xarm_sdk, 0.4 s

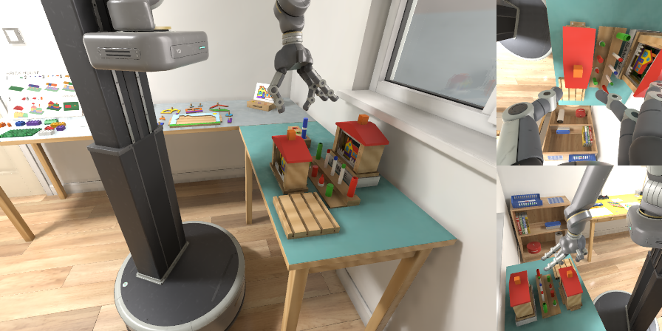R 435 171 281, 14 -17 -97, 89 46 5, 60, tips 0 -43 176, 30 122 159, 0 41 178, -30 123 158. Base. Camera 515 -580 500, -26 82 -52, 95 30 0
arm.set_servo_cartesian([434.9, 171.4, 281.2, 177.1, 12.8, 117.0])
arm.set_gripper_position(337)
arm.move_thumb(0.0, -42.9, 176.0)
arm.move_index(30.3, 122.3, 159.1)
arm.move_middle(0.0, 40.8, 178.2)
arm.move_ring(-30.3, 123.3, 158.3)
base.move(0.0, 0.0, 0.0)

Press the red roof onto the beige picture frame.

finish()
